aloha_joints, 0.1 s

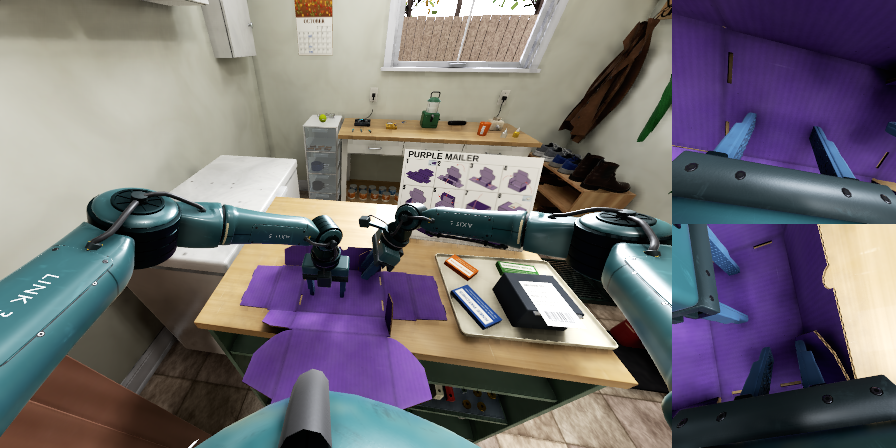R joints 79 39 -100 82 -75 54 -45, 518 -130 40, 2 44 -90, 98 -16 -5, 30. L joints 88 3 -117 72 -83 64 58, 477 -17 15, 0 0 -100, -18 -98 0, 70. Torso joints 479. Base. Camera 113 -8 538, 78 -7 -62, -9 -100 0
[1.534, 0.047, -2.042, 1.256, -1.446, 1.112, 1.007, 0.64, 1.379, 0.678, -1.752, 1.427, -1.303, 0.939, -0.790, 0.27, 0.479, 0.000, 0.000, 0.000]

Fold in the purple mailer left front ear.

[1.515, 0.047, -2.045, 1.240, -1.446, 1.098, 0.993, 0.64, 1.384, 0.687, -1.743, 1.414, -1.250, 1.011, -0.803, 0.27, 0.478, 0.000, 0.000, 0.000]
